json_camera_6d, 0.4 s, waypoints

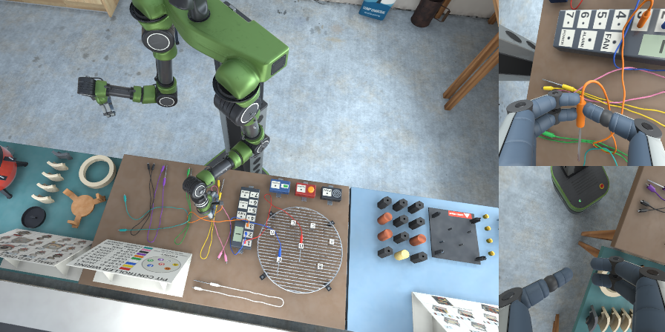R -703 -279 1632, 16 57 80, 24 77 -59, 23, tips 0 -20 130, 12 20 131, -12 19 130. L -158 177 1479, 28 10 95, -2 100 -9, 4, tips 0 10 125, 12 -11 129, -12 -12 130. Base. Camera 2389, 0 -41 -91
{"right": {"position": [-0.703, -0.279, 1.632], "rotation": [0.956, -0.293, 0.013, 0.243, 0.767, -0.594], "gripper": 0.023, "thumb": [0.000, -0.020, 0.130], "index": [0.012, 0.020, 0.131], "middle": [-0.012, 0.019, 0.130]}, "left": {"position": [-0.158, 0.177, 1.479], "rotation": [0.959, -0.011, -0.284, -0.016, 0.995, -0.095], "gripper": 0.004, "thumb": [0.000, 0.010, 0.125], "index": [0.012, -0.011, 0.129], "middle": [-0.012, -0.012, 0.130]}, "base": [0.000, 0.000, 0.000]}

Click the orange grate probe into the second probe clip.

{"right": {"position": [-0.703, -0.279, 1.633], "rotation": [0.956, -0.293, 0.012, 0.243, 0.767, -0.593], "gripper": 0.023, "thumb": [0.000, -0.020, 0.130], "index": [0.012, 0.020, 0.130], "middle": [-0.012, 0.019, 0.130]}, "left": {"position": [-0.030, 0.216, 1.418], "rotation": [0.809, -0.583, -0.078, 0.554, 0.800, -0.231], "gripper": 0.000, "thumb": [0.000, 0.003, 0.122], "index": [0.012, -0.004, 0.125], "middle": [-0.012, -0.004, 0.125]}, "base": [0.000, 0.000, 0.000]}
